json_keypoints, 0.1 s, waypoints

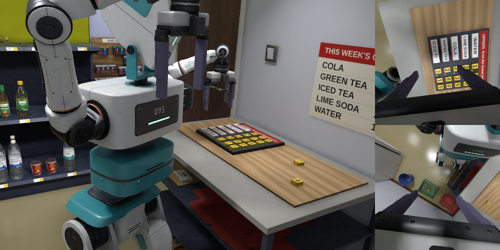R 340 -153 424, 0 0 -100, 0 100 0, 128. L 23 580 180, 0 0 -100, 42 91 0, 128. Base. Camera 784 -757 584, -54 78 -31, 81 58 5
{"right": {"points": [339.9, -153.0, 544.0, 340.0, -226.9, 424.0, 339.8, -78.9, 424.1]}, "left": {"points": [23.2, 579.9, 299.6, 54.2, 647.6, 180.0, -7.6, 513.4, 179.3]}, "base": [0.0, 0.0, 0.000]}

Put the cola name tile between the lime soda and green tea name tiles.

{"done": true}
